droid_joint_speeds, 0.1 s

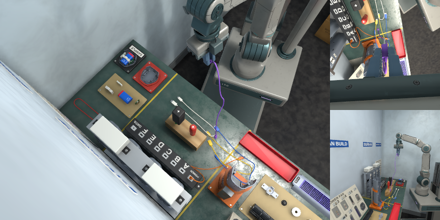R joints -8 -5 -33 76 6 110 -83, 355 -132 567, 3 15 -99, -86 51 5, 10. Torso joints 464. Camera 804 -52 1351, -30 -17 -94, -37 93 -5

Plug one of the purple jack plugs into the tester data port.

[0.19, -0.13, -0.19, 0.12, 0.45, 0.00, 0.32, 1.00, -0.002]
